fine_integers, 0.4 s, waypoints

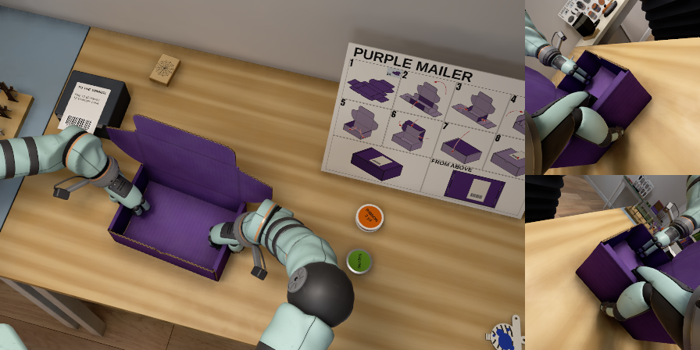R 497 -95 13, 1 -8 -100, -1 100 -8, 6, tips 13 30 104, 17 48 102, 4 50 103. L 510 123 21, 2 8 -100, 13 99 8, 4, tips 13 -31 103, 17 -47 103, 3 -47 103. Base. Camera 132 -304 1346, 37 14 -92, 32 -95 -1
49668,-9522,1261,-209,31341,-1265,615,1345,2996,10388,1714,4765,10228,373,4976,10266,51030,12310,2094,1994,31205,1306,352,1263,-3093,10310,1659,-4718,10326,312,-4691,10259,0,0,0

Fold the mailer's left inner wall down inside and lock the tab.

49709,-9614,802,-244,31375,-1343,532,1346,2895,10388,1714,4662,10227,374,4874,10264,51112,12372,942,2001,31257,1363,0,1487,-4983,9554,1712,-3684,9894,353,-4389,10219,1,-3,-2
